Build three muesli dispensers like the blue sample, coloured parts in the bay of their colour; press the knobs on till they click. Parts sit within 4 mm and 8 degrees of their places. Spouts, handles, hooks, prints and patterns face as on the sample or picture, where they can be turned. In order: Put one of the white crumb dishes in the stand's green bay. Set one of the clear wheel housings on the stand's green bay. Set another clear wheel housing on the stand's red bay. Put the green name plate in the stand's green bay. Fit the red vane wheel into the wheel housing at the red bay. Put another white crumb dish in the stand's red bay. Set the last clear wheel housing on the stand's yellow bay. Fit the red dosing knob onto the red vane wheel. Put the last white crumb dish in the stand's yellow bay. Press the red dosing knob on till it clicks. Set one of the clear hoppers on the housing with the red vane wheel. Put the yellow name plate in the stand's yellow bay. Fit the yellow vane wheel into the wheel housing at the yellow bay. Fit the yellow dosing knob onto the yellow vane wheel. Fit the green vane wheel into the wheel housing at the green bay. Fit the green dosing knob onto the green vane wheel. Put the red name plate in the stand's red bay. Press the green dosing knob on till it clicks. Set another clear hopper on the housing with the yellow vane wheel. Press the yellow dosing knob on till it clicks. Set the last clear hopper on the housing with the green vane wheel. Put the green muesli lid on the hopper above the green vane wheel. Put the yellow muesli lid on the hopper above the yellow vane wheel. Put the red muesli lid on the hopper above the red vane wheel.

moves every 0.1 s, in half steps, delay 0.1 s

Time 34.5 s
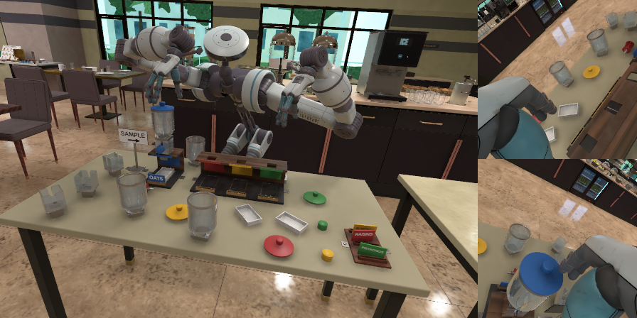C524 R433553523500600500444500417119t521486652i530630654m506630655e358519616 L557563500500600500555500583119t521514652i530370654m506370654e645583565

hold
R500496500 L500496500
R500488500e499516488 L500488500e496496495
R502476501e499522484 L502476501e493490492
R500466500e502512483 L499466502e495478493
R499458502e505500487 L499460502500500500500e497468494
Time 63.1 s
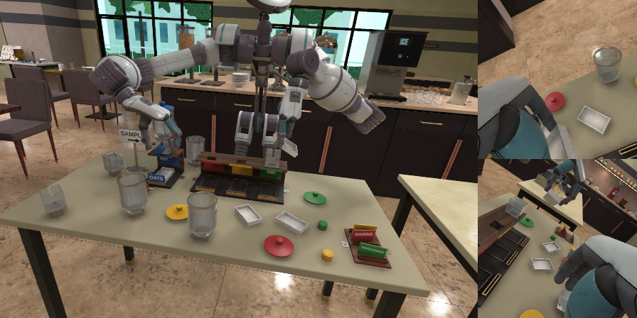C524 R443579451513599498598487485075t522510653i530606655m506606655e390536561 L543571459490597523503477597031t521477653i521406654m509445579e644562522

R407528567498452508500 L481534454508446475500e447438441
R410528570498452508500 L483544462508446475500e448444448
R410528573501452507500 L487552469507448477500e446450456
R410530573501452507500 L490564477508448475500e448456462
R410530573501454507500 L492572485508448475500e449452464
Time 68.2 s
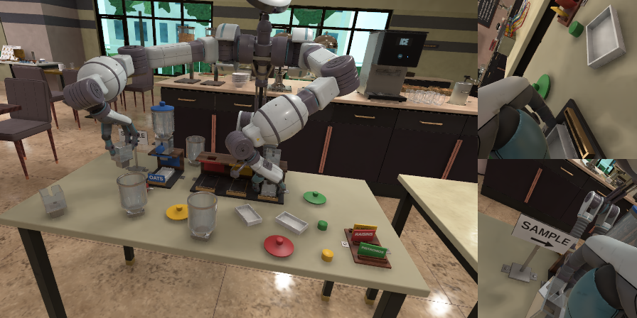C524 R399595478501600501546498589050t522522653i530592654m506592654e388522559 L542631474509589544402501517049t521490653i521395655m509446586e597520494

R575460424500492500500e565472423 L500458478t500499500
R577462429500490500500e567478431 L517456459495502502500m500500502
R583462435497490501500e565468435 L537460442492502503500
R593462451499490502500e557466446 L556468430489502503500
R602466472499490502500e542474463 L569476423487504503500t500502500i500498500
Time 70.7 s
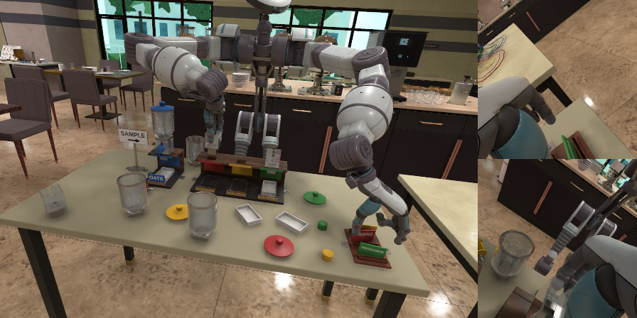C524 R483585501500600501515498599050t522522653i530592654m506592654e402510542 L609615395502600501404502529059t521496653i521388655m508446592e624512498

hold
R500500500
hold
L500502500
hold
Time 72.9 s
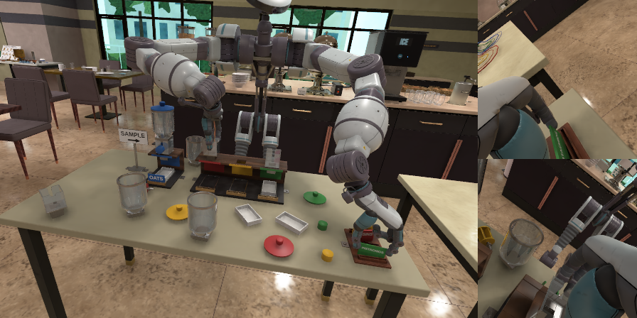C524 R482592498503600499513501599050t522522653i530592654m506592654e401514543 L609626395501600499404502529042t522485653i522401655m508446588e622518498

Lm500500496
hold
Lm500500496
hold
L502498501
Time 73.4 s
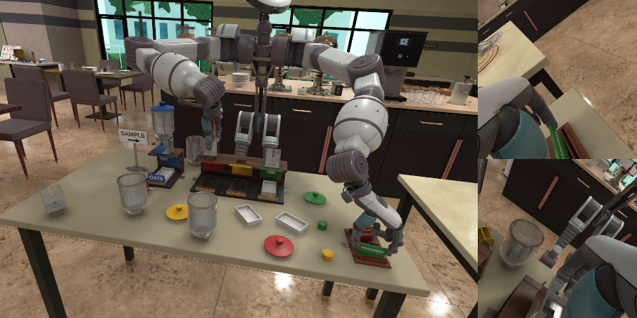C524 R482592498503600498513501599050t522522653i530592654m506592654e401514543 L609626395501600499404502529042t522485653i522401655m508446582e621518498

Lm500498498
hold
hold
R503510495505502503500 L500476500
R504520493509502505500e521504481 L496452503
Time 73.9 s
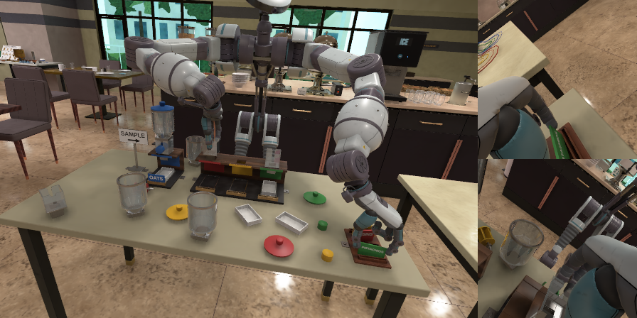C524 R482592498503600498513501599050t522522653i530592654m506592654e401514543 L609626395501600499404502529043t522485653i522401655m508444578e622518498

R505522496 L484434514
R504518497t500513498i499492499m500494499 L467438533
R500512500499500502500t500505500i500497500m500498500 L448440552501498498500e520446506
R499506502t500499500i500501500m500501500 L432450566501496498500e512448504
L420462576503494499500e504460502
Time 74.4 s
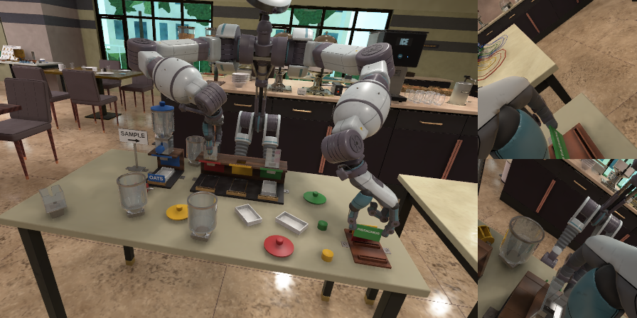C524 R483596497501600502514497599051t522522653i530593655m506593654e405516540 L603612401502600498404502529043t522485653i522401655m508444578e628507500

Ri500501500m500501500 L420478580503494499500e498474499
Rt500499500i500501500m500501500 L417482579502494501500e492476498
Rt500497500i500503500m500503500 L418490581e487482495
R500498500t500493500i500507500m500507500 L415494582504496500500e480488494
Rt500491500i500509500m500510500 L417500583504494500500e473496491
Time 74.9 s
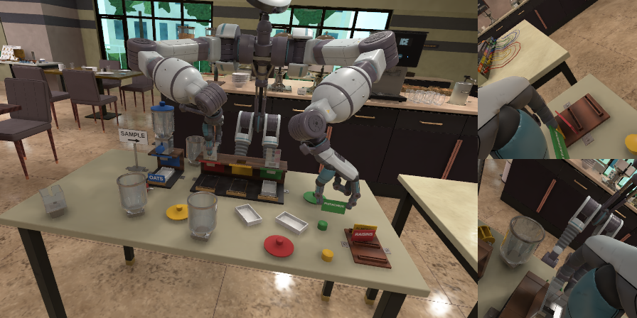C524 R483596497500600502514498599056t522519653i530595655m506595654e405516540 L583605421502600498403502525043t522485653i522401655m508444578e628498500

Ri500508500m500508500 L415502582503494499500e469500491
R500498500 L415506582503494499500e467504490
R501476498m500502500 L413508581e459504488
R498456499 L417516583502496501500e453508487
R496430495500502500500 L416516580502494501500
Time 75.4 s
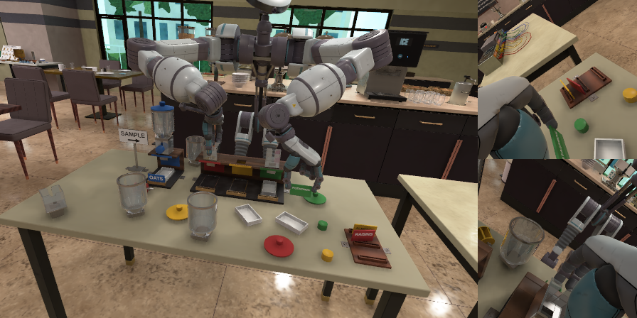C524 R483595498500600502514498599074t521511653i530605655m506605654e404515540 L561606442502600499402503520043t522485653i522401655m508444578e620498497

R488424494502508501500 L419524578
R463442481504524500500e476476519 L431536572503496499500
R435468464506542501500t500499500i500502500m500502500e467484530 L444540561503496499500
R417494455506552501500t500495500i500505500m500505500e464498535 L465546541
R414514453506554501500t500492500i500508500m500508500e466510534 L484548523
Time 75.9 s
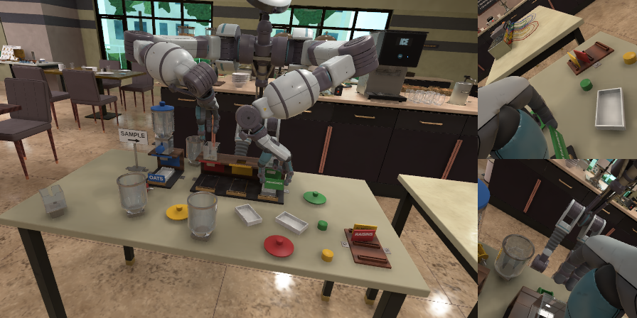C524 R476579494500600504529496595076t521510653i530606655m506606654e400508544 L543612461503600499401503516043t522485653i522401655m508444578e608504494

R414526453507554504500t500490500i500510500m500510500e472516533 L496532512
R417532455506554505500t500491500i500509500m500509500e476518528 L502514505
R417532455506554505500e480514526 L503498499499500502500
R417540460506554505500e482518522
R418542458506554505500e484518523
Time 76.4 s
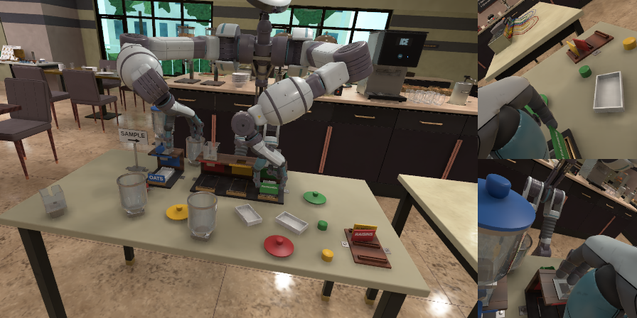C524 R454585482501599511571491570101t521497653i530619655m505619654e393512552 L541619465502600500401502516043t522485653i522401655m508444578e605508494

R421544457505554507500e487518516
R425550459505554507500e491520513
R427556462504554509500e492522512
R431560464506554510500e495524509
R434568466506552510500e499528506
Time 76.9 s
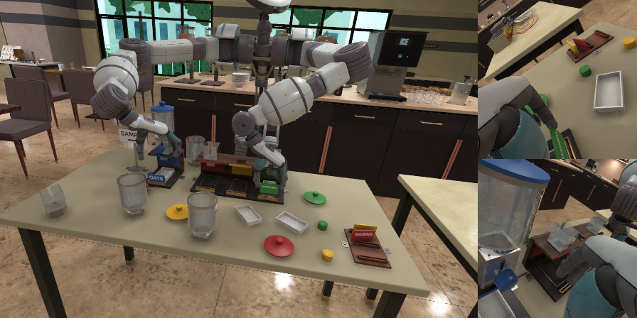C524 R433597471503599517596493527102t521497653i530619655m505619654e390517555 L541619464502600500401502516043t522485653i522401655m508444578e606508494

R443570471504546509500e502530501
R452568475503540508500e503526504
R471564487501526507500
R488556498500512504500 L500502500
R500534500
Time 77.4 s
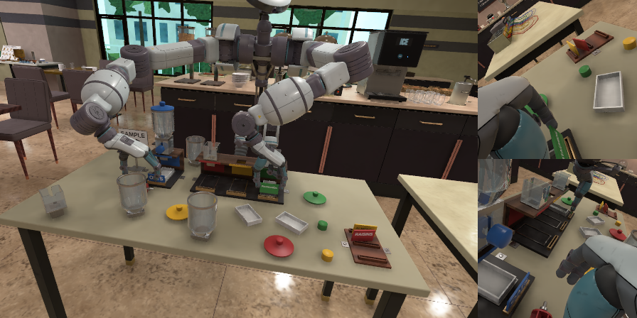C524 R419614465503598521599499489102t521497653i530619655m505619654e391524555 L541619465502600500401502516043t522485653i522401655m508444578e606508494

hold
hold
hold
R500514504 L497504501499500493500
R497530505499500502500 L493506501497500485500
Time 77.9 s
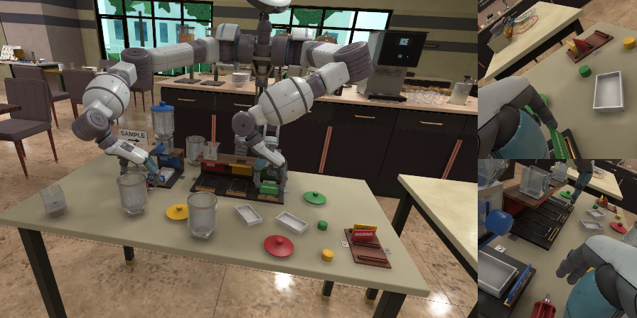C524 R419618465503598521599500488102t521497653i530619655m505619654e392527555 L541619464502600500401502516043t522485653i522401655m508444578e605508494

R497544505 L491510500497500480500
R497544505t500502500i500499500m500498500 L491508500496500482500
R500538504t500505500i500495500m500495500e507514495 L496510500497500487500
R501528503t500508500i500492500m500492500 L499512502e480504499
R502514501t500510500i500490500m500490500
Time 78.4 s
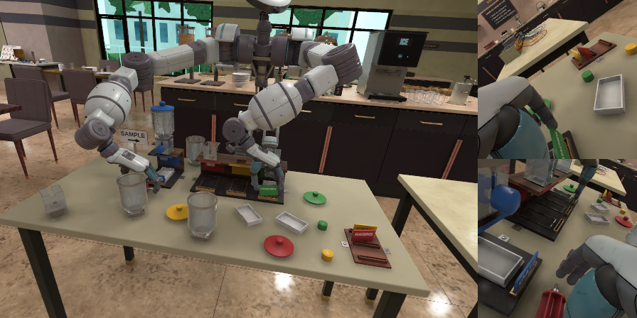C524 R419628466502598520599500488098t522499653i530617655m506617654e393531555 L539621464515599497402516516043t522485653i522401655m508444578e596511493

Rt500510500i500490500m500489500
Rt500502500i500499500m500499500
Rt500506500i500496500m501500500
Rt501513500i499492500m500499500
Rt501517500i499488500m500495500
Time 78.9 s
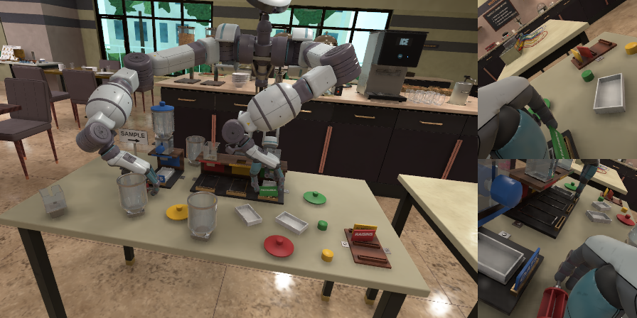C524 R419630466502598520599500488081t521508653i530609655m506608654e394532555 L540622465516599497403516516043t522485653i522401655m508444578e595511493

hold
Rt501517499i500485499m500495499
Rt501517499i500484499m500496499
hold
hold
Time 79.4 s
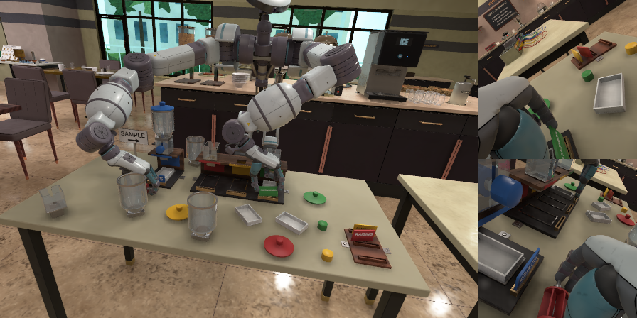C524 R419630466502598520599500488074t521511654i530609654m506601654e394532555 L540622465516599497403516516043t522485653i522401655m508444578e595511493

L497502501501500503500
L496506500
L498508499503500508500
L504510500502500514500
L510510498502500519500
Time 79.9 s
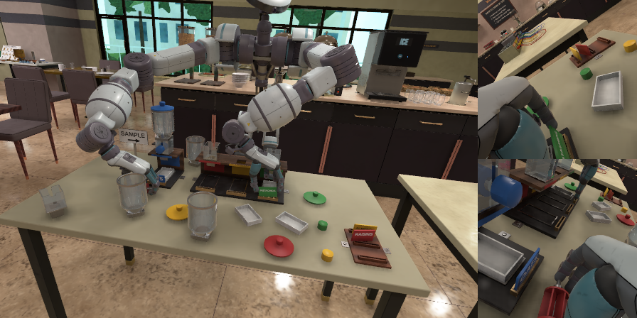C524 R419630466502598520599500488073t520511654i530609654m506600654e394532555 L539623465513599498402514516042t522485653i522400655m508444578e596511493

L512510499503500520500
Rt503517499i499484500 L507508499
L503508499
hold
hold
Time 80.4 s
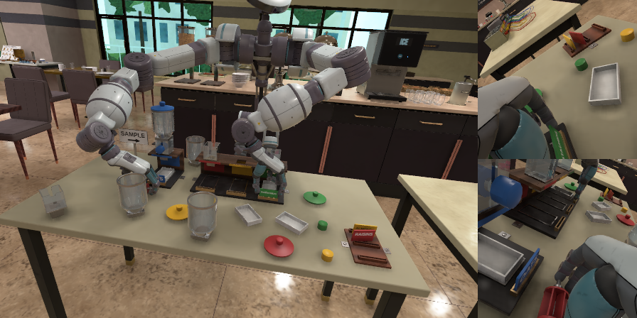C524 R419630466502598520599500488073t521511654i530610654m506600654e394532555 L540626464502600500401502516042t522485653i522400655m508444578e604512494

hold
hold
R500476500 Lt500491499i501509499
R503452499500504500500 Lt500499500i500501500
R518430496498514504500 Lt500501500i500499500
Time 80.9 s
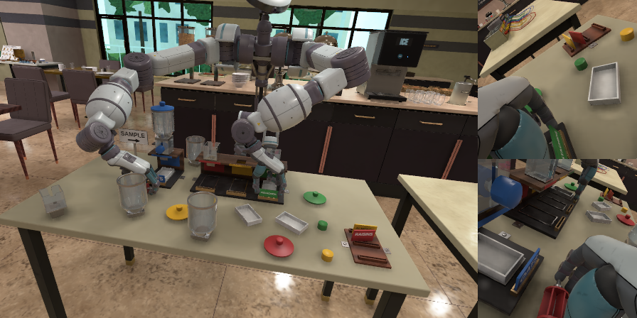C524 R419629466502598520599500488073t521511654i530610654m506600654e394531555 L540626464502600500401502516043t522485653i522400655m508444578e604513494

R538426492497524505500e465448529
R557418486496534507500e463438537 Lt500501500i500499500
R569416484496544507500e465438538 Lt500501500
R578416484494550508500e468438535 Lt500505500i500495500m500500501
R581418483494552508500e475434530 Lt500508500i500492500m500501506
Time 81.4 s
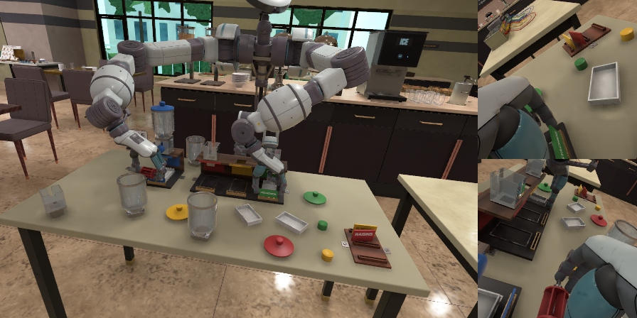C524 R430609464501598518593506465073t521511654i530610654m506600654e385518563 L540626464502600500401502516046t521487653i521398655m508444578e604513494

R583420484492552507500e484432523 L500498500t500509500i500491500m500500507
R581426488493552505500e491428513 Lt500505500m500500507
R574434496493550505500 Lm500500507
R567446505494548503500 Lm500501506
R563450512494544503500 L501488498m500501505
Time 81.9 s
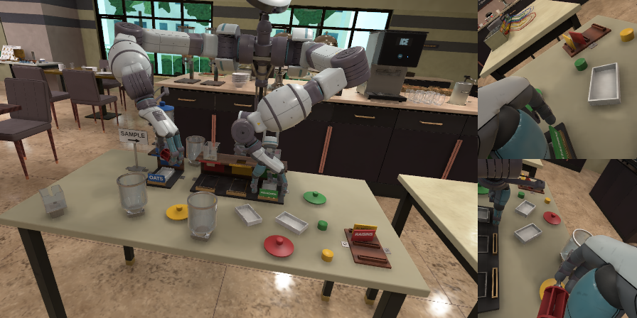C524 R450590460501599512567509426073t521511654i530610654m506600654e382500567 L540626465502600500401502516060t521496653i521388655m508445588e604513494

R557460525494542503500e501454507 L500474500502502501500e504478500
R555468533495542504500e494488511 L500462500e509470500
R553474545495546504500e487524516 L505462491501512503500m500500501e519468503
R553480559494548503500e485546517 L512470481503526504500e533468506
R554486575492552503500e489536512 L519478472505540507500t500497500i500502500e546466508
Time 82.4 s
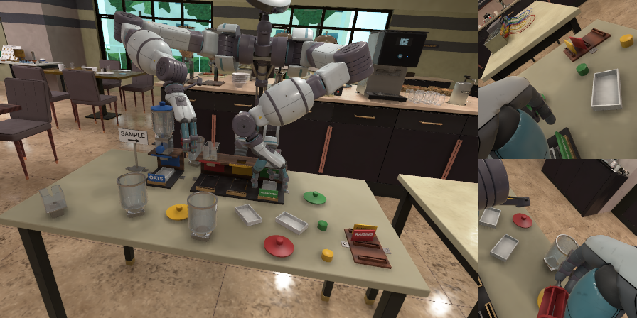C524 R465580467500600507533507406073t521511654i530610654m506600654e381492570 L541619464501600500402501520059t521496653i521388655m508446593e606507494

R554494591492554503500e497522501 L524488467506550510500t500495500i500504500e557470511
R552498595492552503500e506512488 L526490462505554512500e566472516
R548502590495546502500e513512475 L527494460504554513500t500496500i500504500e569476520
R537516573497538501500e518514469 L526500462504554513500t500499500i500501500e572482522
R523530548499526502500 L526502459502556514500t500495500i500505500m500500499e575488525
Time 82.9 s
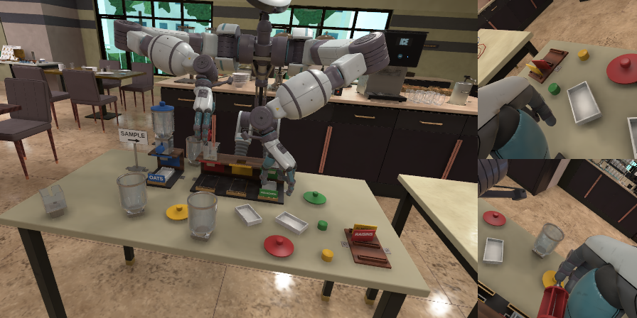C524 R478578489501600499489499401073t521511654i530610654m506600654e380499570 L546616455494600507419492558053t521492653i521392655m508446593e620500497

R511532526502514501500 L524500458501556516500t500499500i500501500m501500500e577490529
L525500461500554518500t500497500i500502500m500500499e580502532
L526498462500554518500t500501500m500500501e591526538
L527498460497554519500e587530540
R502502501 L529504461497554519500t500501500e573522538
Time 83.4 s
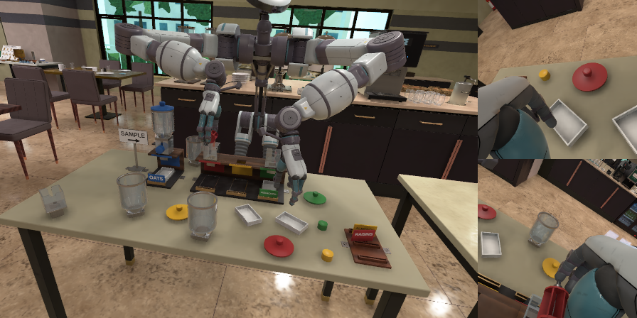C524 R481583495501600498476498403073t521511654i530610654m506600654e382502566 L552615445487598513458482589048t522489653i521395655m509446592e640499505

L526496459496554521500e560506536
L526504462498552521500e548508529
Rt503516499 L525504461498552521500e536510521
L523500465496548521500e526508516
L520500470494540520500e519510512
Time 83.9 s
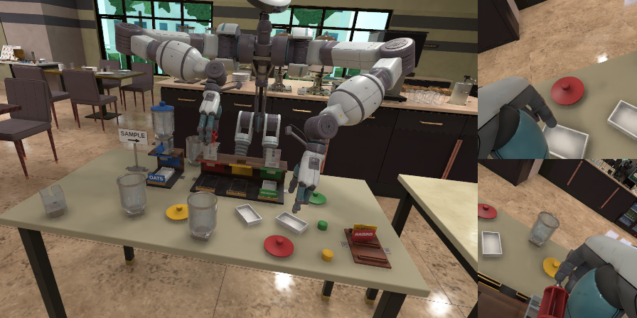C524 R481583496500600498476499403073t522511654i530610654m506600654e383502565 L558616436479596520507481598049t522489653i521395655m509446593e653503512

L517496471494534517500e517522511
L516504474494532515500e521552515
L514504473496532516500e524578519
L516500472495534518500e520590522
L518506473494534517500e511596522
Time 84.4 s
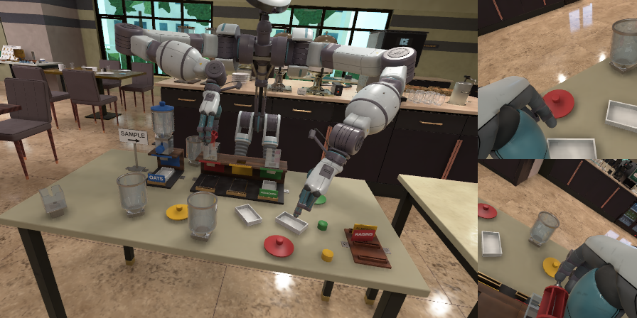C524 R481583495500600498476499403073t522511654i530610654m506600654e383502565 L562615429474594523541489591049t522489653i521395655m509446593e658512515

L518506473493536519500
L516518477493536519500
L507534486495526513500
L498540495496514507500
L496526500
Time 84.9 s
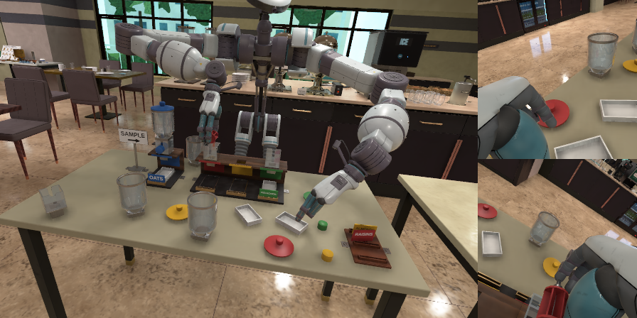C524 R481583496500600499476499403073t522511654i530610654m506600654e383502565 L567619423468591527566501575049t522489653i521395655m509446593e656533518

hold
hold
hold
hold
R500506500509500500500 L497514501
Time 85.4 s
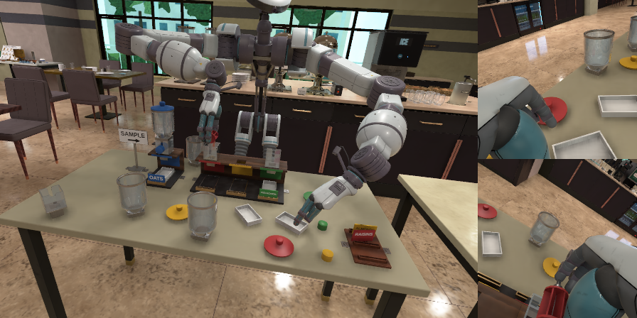C524 R481583496500600499476499403073t522511654i530610654m506600654e383502565 L566622423468591527567502574049t522489653i521395655m509446593e655536518

R500512500517498498500 L494528503
R502518496522498496500 L492540507
R499518493520500497500t501516499i499483500 L493540505t500498500i500501500e490516497
R499514493 L495536506t500495500i500505500
R498508495 L495528504t500492500i500508500
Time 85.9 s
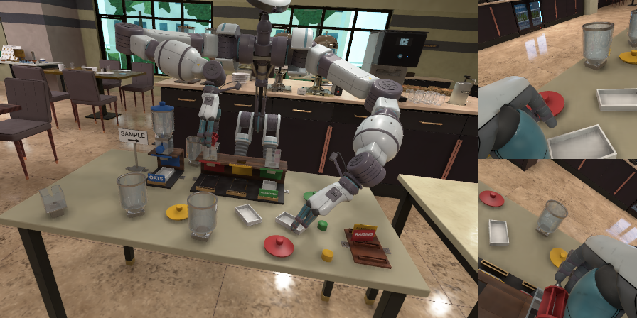C524 R481586496502599512477512403073t522511654i530610654m506600654e384502563 L565629424468591527567502574048t522489653i521395655m509446593e653540518

R499508502488500501500 Lt500490500i500510500
R500512509479500502500 L497504501t500489500i500506500
R501520512478500504500e495520506 L500500500t500497500i501504500m500500499
R502524510483500502500e499518502 Lt500492499i501510499m500500496
R502532505490500502500e501518498 Lt501486497i502517497
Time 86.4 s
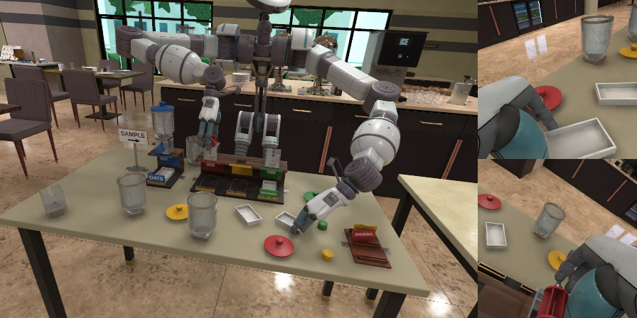C524 R481589496501600502477502403073t522511654i530610655m506600654e383505564 L564633425468591527567502574033t522478654i522405655m509446593e652542518

R502532501 Lt501484497i502517497m500500496
R500530500 Lt501482497i502519497m500500496
R500528500 Lm500500496
R500522500 Lm500500496
R500516500 Lm500500496
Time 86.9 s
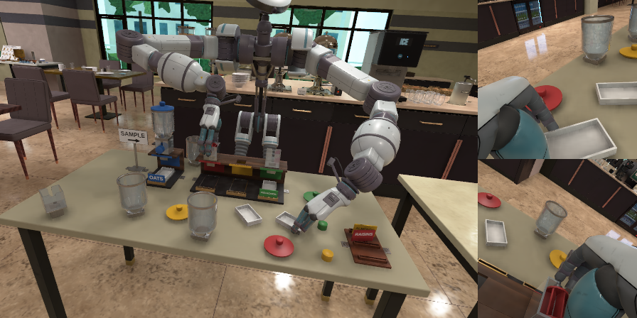C524 R481597496500600498477498403073t522511654i530610655m506600654e384510563 L564633424468591527567502574031t521478653i522408655m509445586e652542518

hold
Lm500500496
hold
Rt500516499
R498502499t500512499i500487500 L500496500m500499498
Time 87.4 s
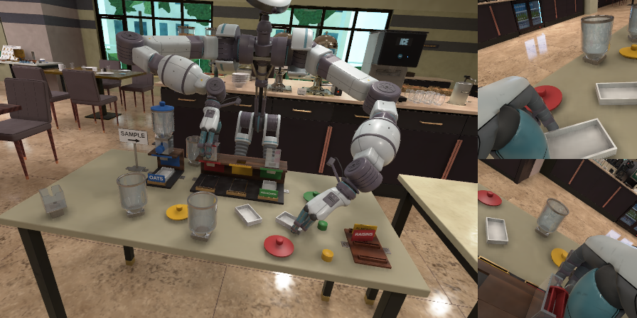C524 R481599496500600498477498403073t522511654i530610655m506600654e384511563 L564633424468591527567502574032t521478653i522408655m509445581e652542518

Rt500504500i500496500 L500476500
Rt501500500i500501500 L497454501500502500500
Rt501500500m500501500 L478438507498508499500e508462493
Rt501500500i500501500m500502500 L458436516498514499500e499460488
R500500500t500499500 L431438525496522498500
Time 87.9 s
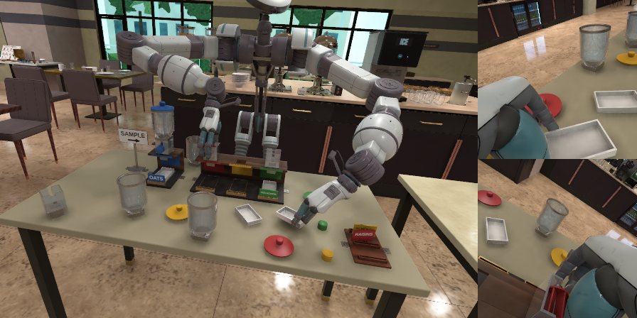C524 R481599496500600498477498403076t522510653i530611655m506600654e384511563 L563625425469591527569502572032t521478653i522408655m509444579e654538518

Rt500497500i500503500m500504500 L411450533497528496500
R500500500t500492500i500507500m500509500 L398464537497532496500e452488466
Rt500490500i500510500m500514501 L393472537499534497500e442492463
Rt500490500i500509500m500514501 L392480539498534499500e433498461
R500496500t500494500i500504500 L391488541498534499500e425504461
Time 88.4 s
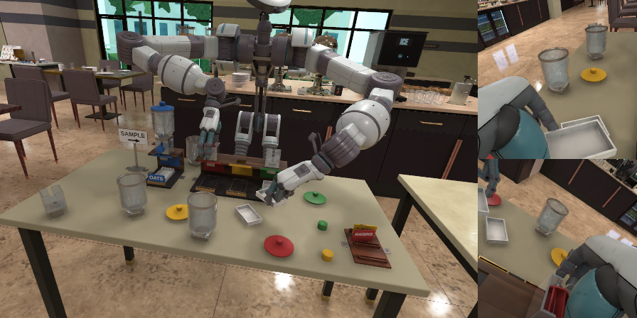C524 R481599496500600498477498403092t522502653i530619655m506610654e384511563 L541613433478592531584502553032t521478653i522408655m509444579e645532511

R500474500i500499500 L392492539498534499500e421506466
R498454499 L391498541501534498500e412512466
R491436495i500497500 L391502541503532499500e406514469
R477432488501502498500 L389506540503532499500e399516473
R449442472501506498500 L389510540502534501500e390518477
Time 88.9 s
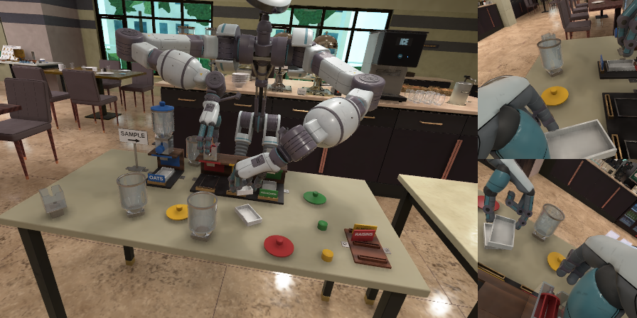C524 R481591496500600498477498403103t522496653i530621655m506619655e383507565 L513612444489593536597501526032t521478653i522408655m509444579e624534502

R423466458500510500500t500501500i500499500m500498500 L391518541504534502500e383522482
R406484447500514500500t500505500i500495500m500495500 L394524540504532500500e378524489
R403498443500514500500t500508500i500492500m500492500 L399532543504532500500e378528496
R401504442500514500500t500510500i500490500m500490500 L415538560504528500500e406528503
R403506443499512502500t499504500i500495500m500495500 L438534576504522502500e449524507
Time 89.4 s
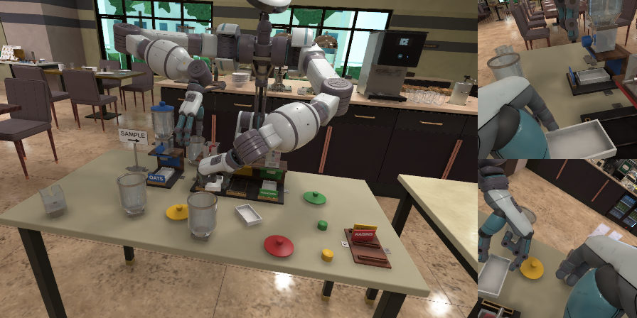C524 R462583485500600498468499405093t522501654i530615655m506614655e377502576 L486617455500591541600502496032t521478653i522408655m509444579e594540498

R404506446499514502500t499504500i500495500m500495500 L472524585502512501500t502481497e506516505
R407508445499514502500t500503500 L498516587e543510504
R405510444497514501500m500498500 L512512576500500500500e555506503
R405508444497512501500i500498500m500499500 L513506558e544504502
R402512445499512502500t500507500i500494500m500497500 L507506535e526504502
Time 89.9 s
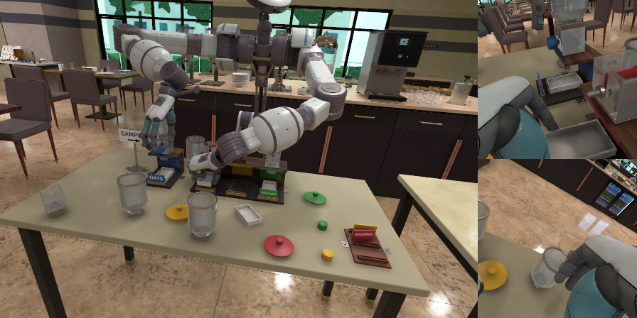C524 R437584470500600498457499410078t521508653i530607655m506606655e374502581 L479623475505591541599502485032t522478653i522408655m509444579e594544499

R402512445499514502500t500499500i499500500m500499500 L501502512502500501500
R403510443499514502500t500499500i500502500m500501500
R405512444499514502500t500498500i500503500e506502488
R405512444497512501500e508500480 L502500501
R405512444497512501500
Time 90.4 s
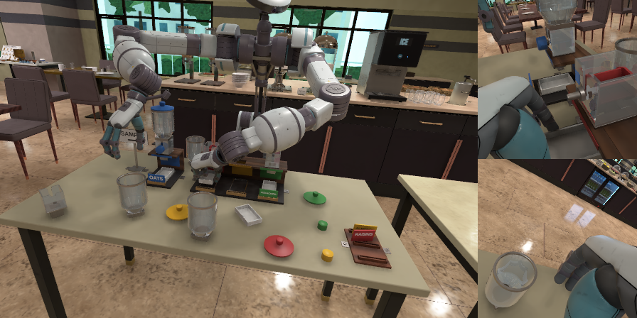C524 R411587456499600499447499415076t521509654i530606655m506606655e375503580 L479624480504591542599502485032t522478653i522408655m509444579e597544500

R403522448499514502500
R404514442499514502500
R405522444499514502500e521510464
R407526445499512502500e525514456
R409526446496512503500e527516453
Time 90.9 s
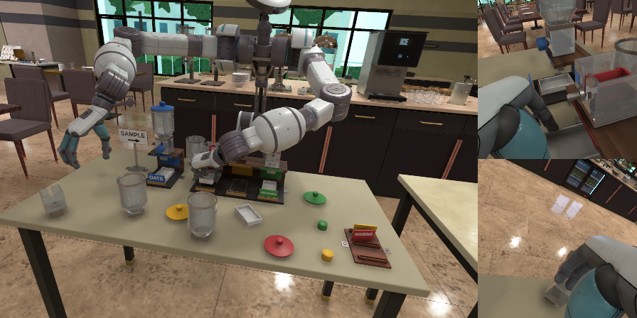C524 R386592442500600499437499422076t521510654i530606655m506606655e379505572 L479624480504591542599502485032t522478653i522408655m509444579e598545499

R411532450499514502500
R418532453499512502500
R431534460498510504500
R455544474
R478546486499504502500
